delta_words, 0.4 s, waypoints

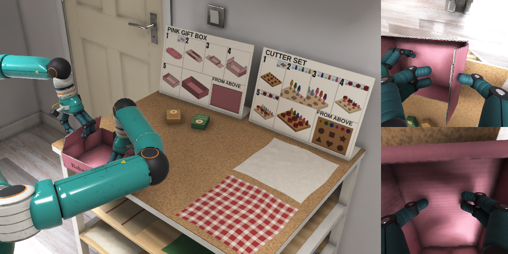R -217 884 1157, -8 100 5, -55 -1 -83, 60, tips 0 -39 137, 12 38 138, -12 38 139. L -364 786 1206, 18 98 -12, -82 22 53, 44, tips 0 31 130, 12 -30 131, -12 -30 130. Base. Camera 897, 0 53 85, 100 0 0

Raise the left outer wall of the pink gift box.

R down 12 tipaway 0 open 2t500498501i500500503m500500500 L right 2 down 1 tipaway 0 close 1t500498500i500500499m500500500 B500500500
